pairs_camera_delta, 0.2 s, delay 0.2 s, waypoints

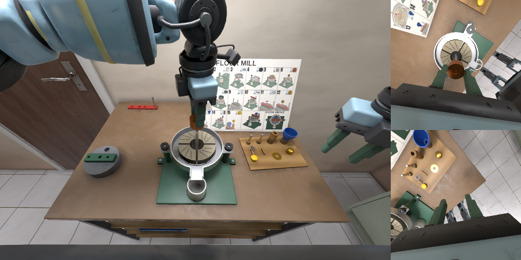R 341 52 327, 0 68 73, 85 38 -36, 44. L 5 -35 366, 0 68 73, 25 71 -66, 39. Base. Head 0 47. Camera 476, 0 -68 -73

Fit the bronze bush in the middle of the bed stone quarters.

R: position x=+0 y=+0 z=+0 rotation rx=+0.2 ry=-0.3 rz=-0.2 | L: position x=+0 y=+12 z=+12 rotation rx=+0.1 ry=-0.1 rz=-0.1 grip=-5 | base forward=+0 left=+0 turn_left=+0.0 | head pan=-0.1 tilt=-0.2
